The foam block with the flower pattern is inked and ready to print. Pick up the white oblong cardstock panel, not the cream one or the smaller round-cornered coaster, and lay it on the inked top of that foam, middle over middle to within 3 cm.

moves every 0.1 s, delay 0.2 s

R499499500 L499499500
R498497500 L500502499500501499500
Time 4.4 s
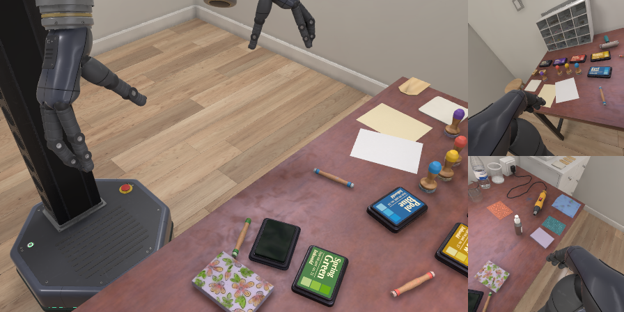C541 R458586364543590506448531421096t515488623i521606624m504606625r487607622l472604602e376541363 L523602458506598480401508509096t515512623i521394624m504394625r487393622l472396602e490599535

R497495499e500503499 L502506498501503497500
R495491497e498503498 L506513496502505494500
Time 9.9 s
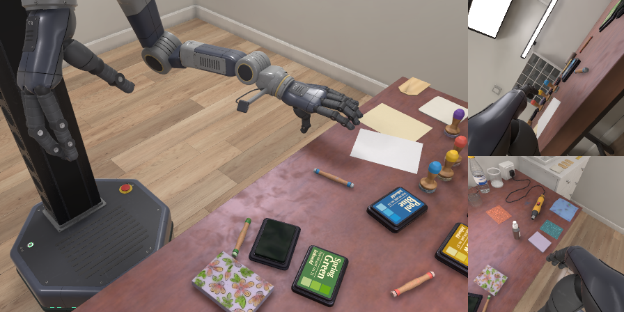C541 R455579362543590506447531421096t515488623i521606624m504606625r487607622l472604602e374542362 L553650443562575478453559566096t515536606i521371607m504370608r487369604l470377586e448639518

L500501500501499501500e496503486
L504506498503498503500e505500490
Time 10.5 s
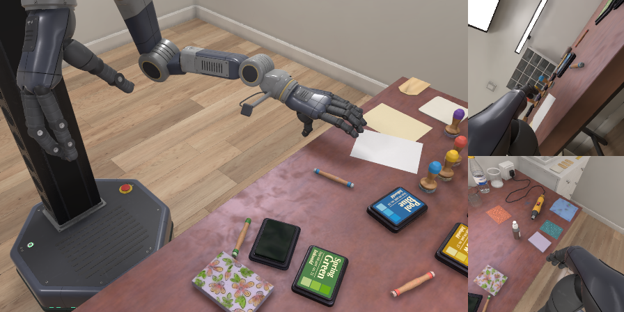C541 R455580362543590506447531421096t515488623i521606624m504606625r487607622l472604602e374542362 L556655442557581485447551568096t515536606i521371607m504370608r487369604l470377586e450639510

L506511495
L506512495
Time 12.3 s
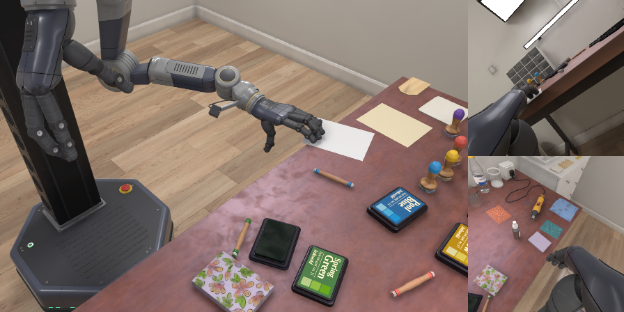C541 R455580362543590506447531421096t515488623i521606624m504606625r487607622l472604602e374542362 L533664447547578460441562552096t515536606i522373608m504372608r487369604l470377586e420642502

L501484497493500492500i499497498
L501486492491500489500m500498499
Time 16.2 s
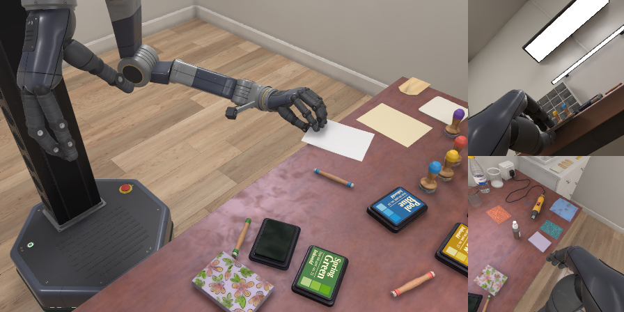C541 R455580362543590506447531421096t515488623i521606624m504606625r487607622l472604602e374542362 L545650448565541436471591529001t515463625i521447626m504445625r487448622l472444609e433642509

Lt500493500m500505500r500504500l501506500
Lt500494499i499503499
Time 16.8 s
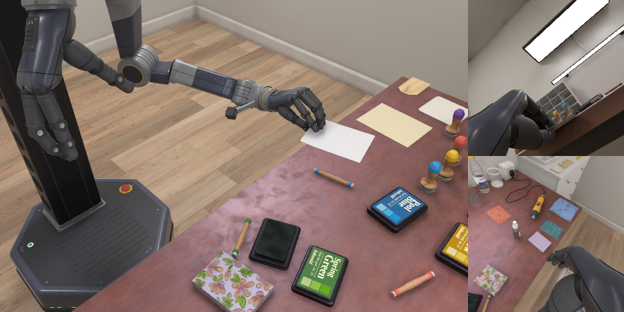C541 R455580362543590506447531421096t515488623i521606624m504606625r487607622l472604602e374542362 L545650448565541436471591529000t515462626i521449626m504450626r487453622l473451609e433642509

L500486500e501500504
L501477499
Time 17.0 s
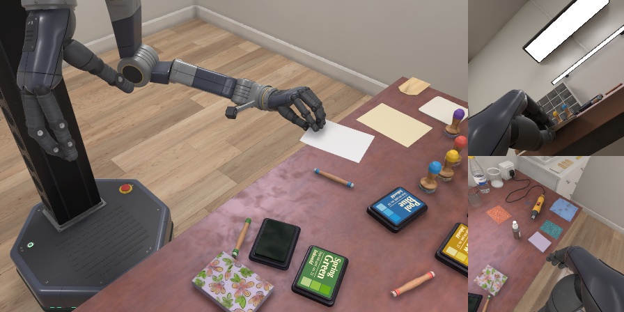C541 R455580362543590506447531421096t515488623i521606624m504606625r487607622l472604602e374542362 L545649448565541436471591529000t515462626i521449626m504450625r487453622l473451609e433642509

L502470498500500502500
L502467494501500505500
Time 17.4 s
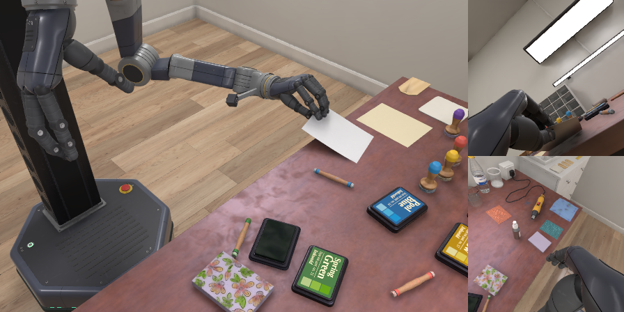C541 R455580362543590506447531421096t515488623i521606624m504606625r487607622l472604602e374542362 L546637446563544436468590530000t515462625i521450626m504450625r487453622l473451609e434642510

L503478493502499509500e519495523
L503480494501499509500e521493522
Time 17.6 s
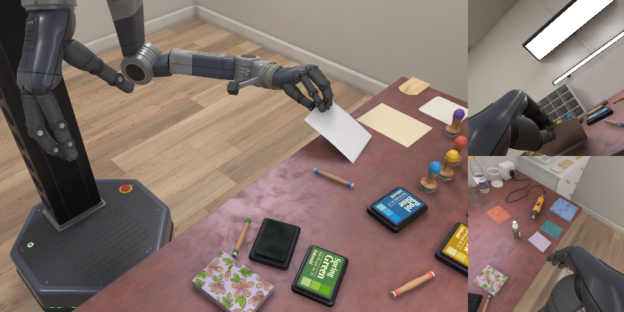C541 R455580362543590506447531421096t515488623i521606624m504606625r487607622l472604602e374542362 L547631444561549437461587531000t515462625i521450625m504450625r487453622l473451609e437641514

L503480494501499508500e521493515
L502481493501499508500e518495505
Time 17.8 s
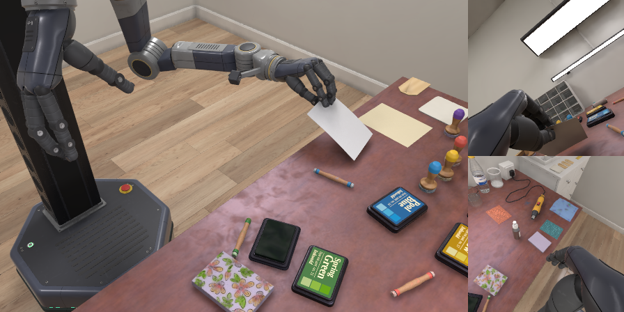C541 R455580362543590506447531421096t515488623i521606624m504606625r487607622l472604602e374542362 L548629443558553438457584532000t515462625i521450626m504450625r487453622l473451609e439641516

L503481493501499508500e516498495
L503483494501499508500e515498490
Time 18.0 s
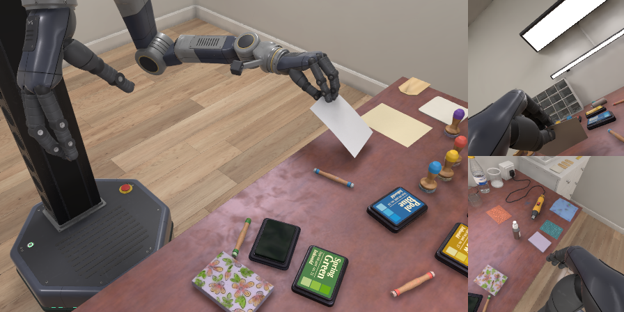C541 R455579362543590506447531421096t515488623i521606624m504606625r487607622l472604602e374542362 L549624442555558440450581532000t515462625i521450626m504450625r487453622l473451609e446639520

L503486495501499507500
L502488497501498505500
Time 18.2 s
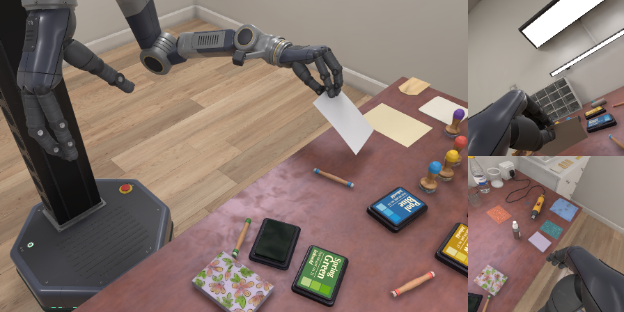C541 R455580362543590506447531421096t515488623i521606624m504606625r487607622l472604602e374542362 L549621440552561440447578533000t515462625i521449626m504450625r487453622l473451609e447639519

hold
hold
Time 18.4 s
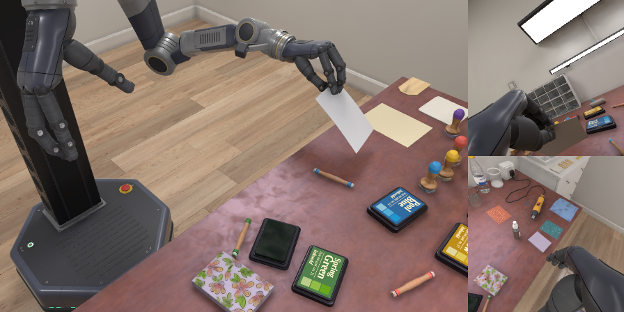C541 R455580362543590506447531421096t515488623i521606624m504606625r487607622l472604602e374542362 L550618439550564442442574533000t515462625i521449626m504450625r487453622l473451609e451638517

L499499501
hold
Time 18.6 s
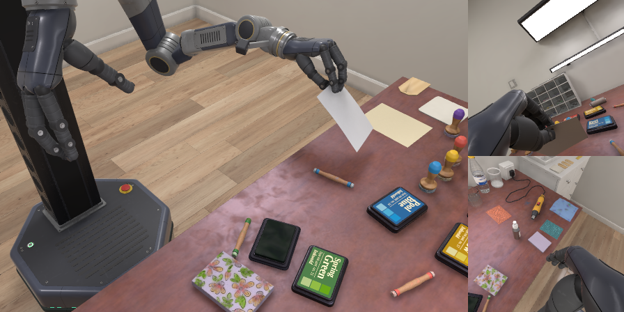C541 R455580362543590506447531421096t515488623i521606624m504606625r487607622l472604602e374542362 L550617439550565442441574533000t515462625i521449626m504450625r487453622l473451609e452638516

L497499498
L492499491500501499500
L486500482500502499500
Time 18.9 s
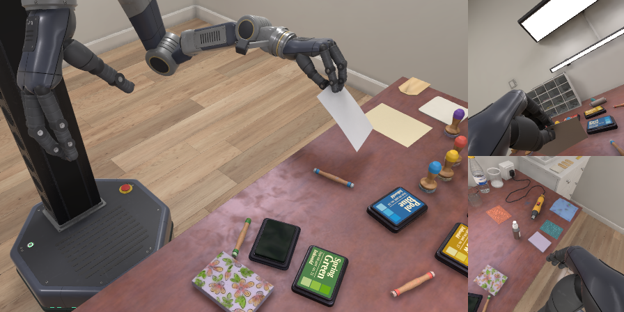C541 R455580362543590506447531421096t515488623i521606624m504606625r487607622l472604602e374542362 L550617439550565442441574533000t515462625i521449626m504450625r487453622l473451609e452638516

L478500471500503499500
L472500464500503498500
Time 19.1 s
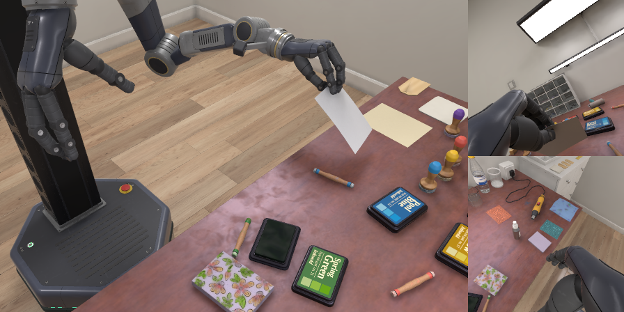C541 R455580362543590506447531421096t515488623i521606624m504606625r487607622l472604602e374542362 L547617435549564441442575533000t515462625i521449626m504450625r487453622l473451609e451638515

L469500461501503498500
L469500460501503498500
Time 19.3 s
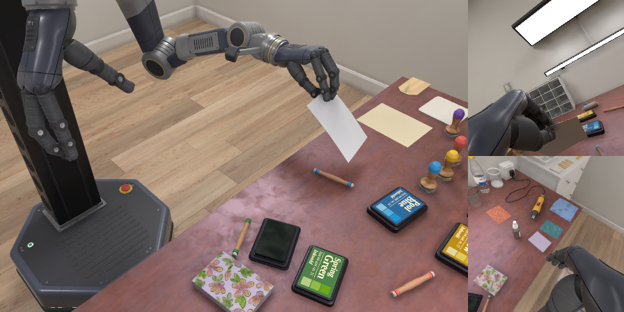C541 R455580362543590506447531421096t515488623i521606624m504606625r487607622l472604602e374542362 L541617427549564440444575535000t515462625i521449626m504450625r487453622l473451609e449639512

L469500459500504498500
L469499460500504498500
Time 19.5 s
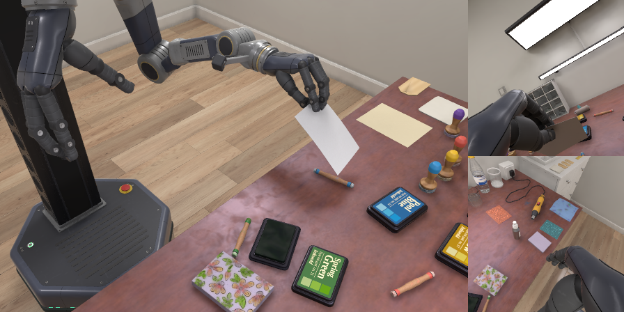C541 R455580362543590506447531421096t515488623i521606624m504606625r487607622l472604602e374542362 L534618418548564440446576537000t515462625i521449626m504450625r487453622l473451609e447640508

L469500460501503498500
L469500460501503498500
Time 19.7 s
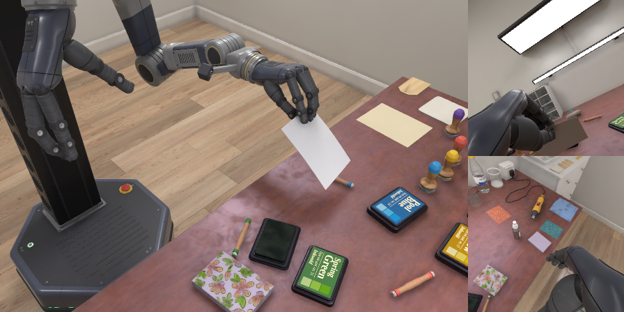C541 R455580362543590506447531421096t515488623i521606624m504606625r487607622l472604602e374542362 L528618409547563438448576539000t515462625i521449626m504450625r487453622l473451609e446640505

L469500460500503498500
L470500460500503498500
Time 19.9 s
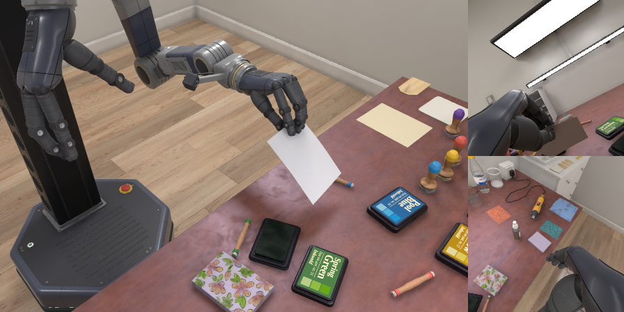C541 R455580362543590506447531421096t515488623i521606624m504606625r487607622l472604602e374542362 L521618400546563438450577541000t515462625i521449626m504450625r487453622l473451609e446640502

L469500460501504498500e509497483
L470501461500503497500e508497482
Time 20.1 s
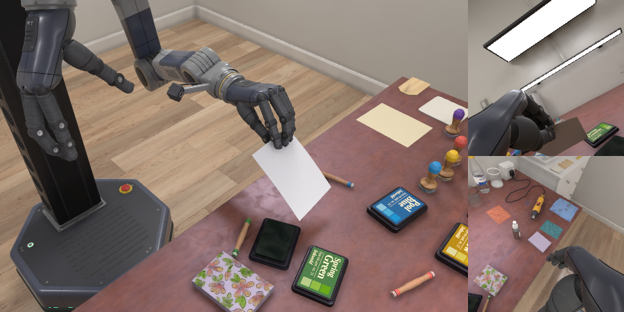C541 R455580362543590506447531421096t515488623i521606624m504606625r487607622l472604602e374542362 L514618391546562437452577542000t515462625i521449626m504450625r487453622l473451609e447640498

L471505463498502496500
L472509464497502495500
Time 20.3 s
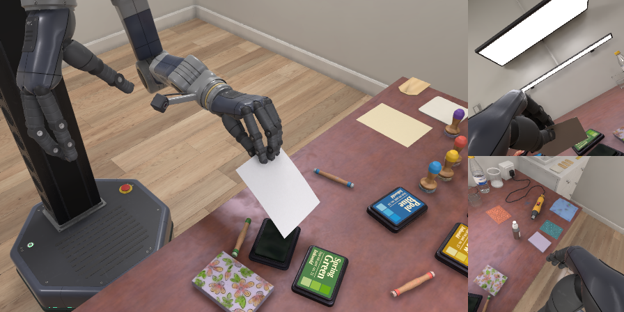C541 R455580362543590506447531421096t515488623i521606624m504606625r487607622l472604602e374542362 L509618384545562436454578543000t515462625i521449626m504450625r487453622l473451609e448640496

L474512467495501494500
L475515469494500493500e496497485
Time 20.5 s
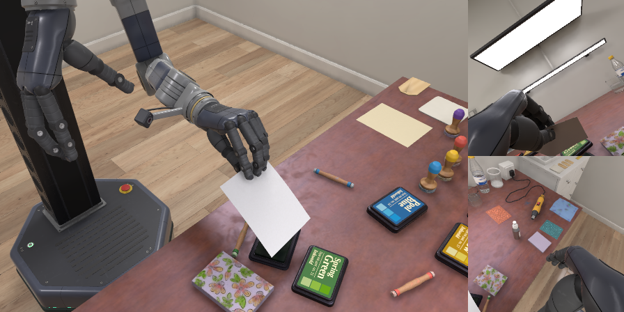C541 R455580362543590506447531421096t515488623i521606624m504606625r487607622l472604602e374542362 L501620374547559434458580542000t515462625i521449626m504450625r487453622l473451609e448639490

L474517469493500492500e503495484
L476517471493500492500
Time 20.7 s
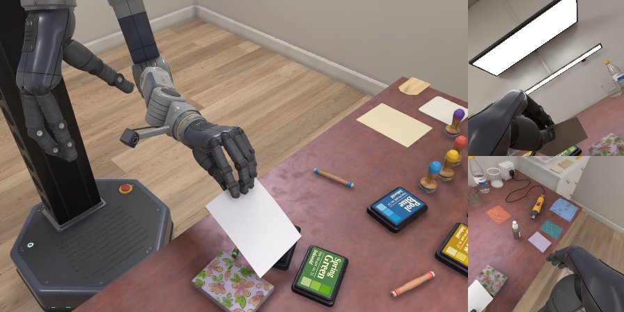C541 R455579362543590506447531421096t515488623i521606624m504606625r487607622l472604602e374542362 L496624367550554432462584539000t515462625i521449626m504450625r487453622l473451609e446639487

L480519477494501494500
L487519485496501496500
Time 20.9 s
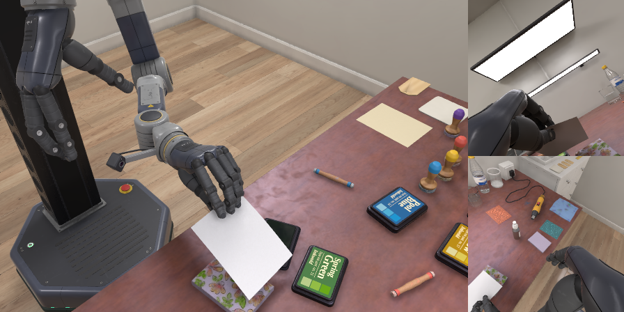C541 R455580362543590506447531421096t515488623i521606624m504606625r487607622l472604602e374542362 L492627361552549430466587536000t515462625i521449626m504450625r487453622l473451609e447638485

L494515493
L498511500
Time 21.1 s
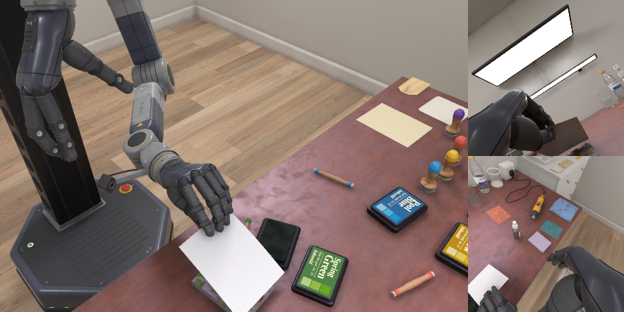C541 R455580361543590506447531421096t515488623i521606624m504606625r487607622l472604602e374542362 L488632356554543428471590532000t515462625i521449626m504450625r487453622l473451609e449636480

L497514504
L496517505
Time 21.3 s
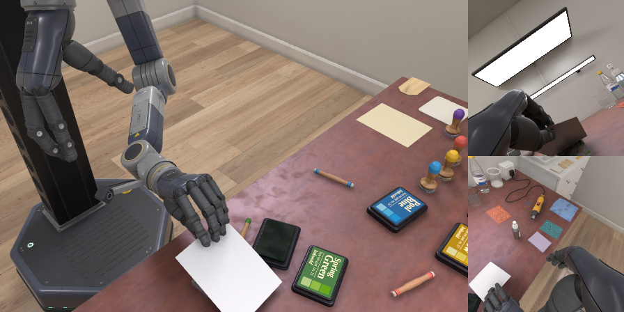C541 R455580361543590506447531421096t515488623i521606624m504606625r487607622l472604602e374542362 L487635355554543427471590532000t515462625i521449626m504450625r487453622l473451609e449636480

L496518504
L497517504
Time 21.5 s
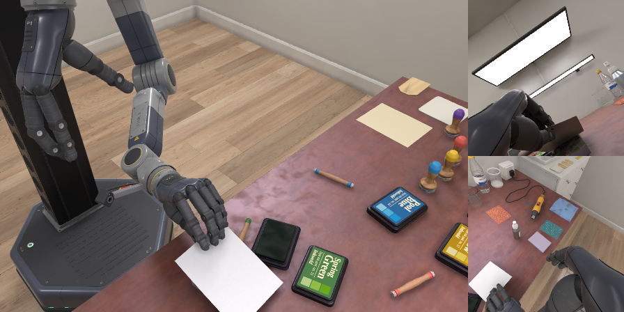C541 R455580362543590506447531421096t515488623i521606624m504606625r487607622l472604602e374542362 L486638356554543427471590532000t515462625i521449626m504450625r487453622l473451609e449636480

L498510503
hold
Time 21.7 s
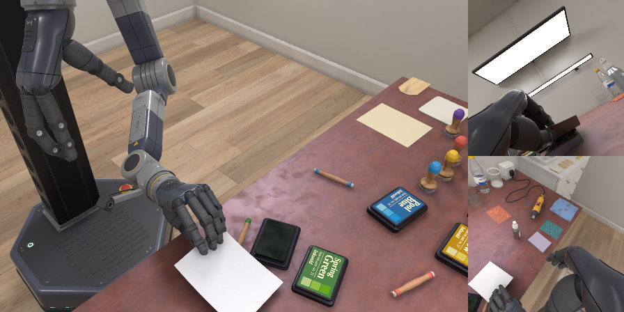C541 R455580362543590506447531421096t515488623i521606624m504606625r487607622l472604602e374542362 L486643357554543427471590532000t515462625i521449626m504450625r487453622l473451609e449636481

hold
L501499500504499505500t501490497i499506498l500499500
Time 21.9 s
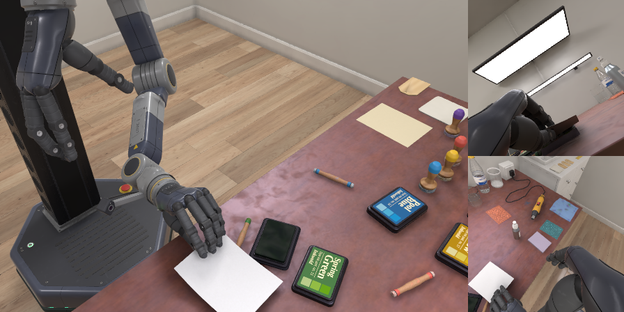C541 R455580362543590506447531421096t515488623i521606624m504606625r487607622l472604602e374542362 L486643357554543427471590532000t515462625i521449626m504450625r487453622l473451609e449636481

L502499499508499509500t501496498i499500500m500496500r500494501l499495500
L500499500509500511500t500506499i500486502m500489500r500487501l498487501
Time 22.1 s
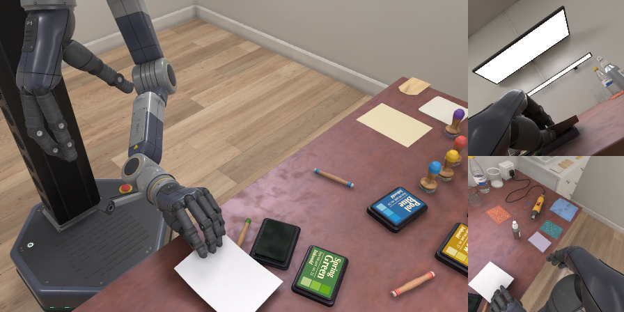C541 R455580362543590506447531421096t515488623i521606624m504606625r487607622l472604602e374542362 L486644357553544428470590533000t515462625i521449626m504450625r487453622l473451609e449636481

L499500501510500512500t500512499i500483501m500484501r500484500l499482500
L498500503510500512500t500513500i500485499m500486500r500485499l500486500
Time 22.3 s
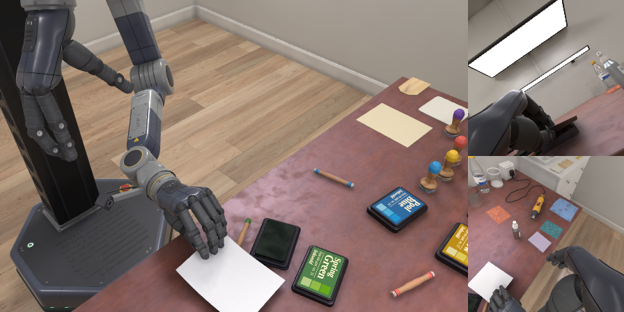C541 R455580362543590506447531421096t515488623i521606624m504606625r487607622l472604602e374542362 L486644357549555432461583540002t515463625i521446626m504446625r487447622l472446610e447637481

L495500505509501510500t500508500i500493498r500490499
L488501509505501506500l501495500
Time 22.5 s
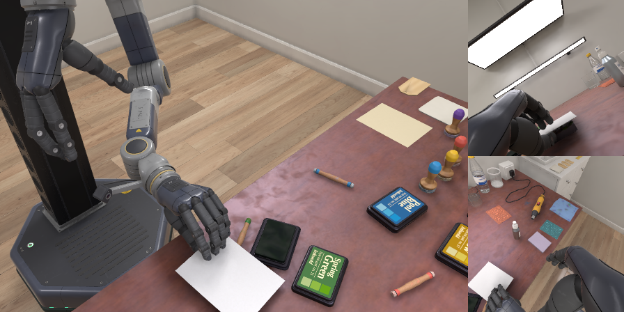C541 R455580362543590506447531421096t515488623i521606624m504606625r487607622l472604602e374542362 L486644357543565437453576546022t515472624i521434626m504435626r487436622l472434610e445637480

L484499514502500502500
L486493517501501500500
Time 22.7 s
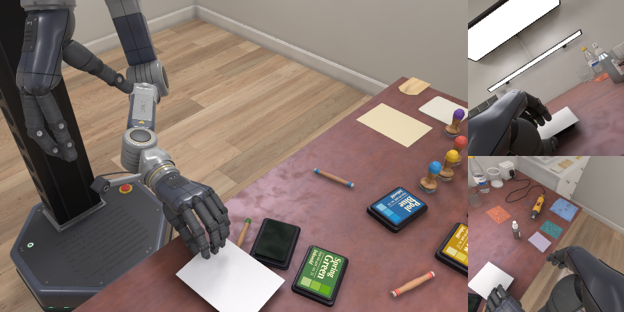C541 R455580361543590506447531421096t515488623i521606624m504606625r487607622l472604602e374542362 L483645359539569440450571549027t515474624i521432625m504432625r487432621l472431610e444638481

L489486518502502499500
L489480523503503498500
